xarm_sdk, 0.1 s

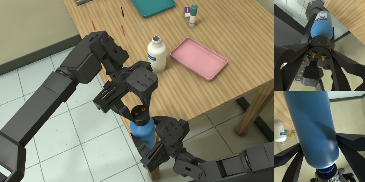R 331 63 147, 83 49 -28, -50 86 2, 62. L 332 62 228, -43 -23 -87, 51 -86 -2, 44. Camera 58 99 772, 53 -7 -85, -27 -96 -8
right.set_servo_cartesian([331.2, 63.5, 146.8, 175.0, 73.7, -154.5])
right.set_gripper_position(792)
left.set_servo_cartesian([332.2, 62.0, 228.4, -178.4, 29.2, 31.6])
left.set_gripper_position(562)

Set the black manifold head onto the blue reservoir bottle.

right.set_servo_cartesian([331.5, 63.3, 146.7, 175.0, 73.7, -154.6])
right.set_gripper_position(718)
left.set_servo_cartesian([332.8, 61.8, 228.2, -178.8, 29.5, 23.9])
left.set_gripper_position(432)
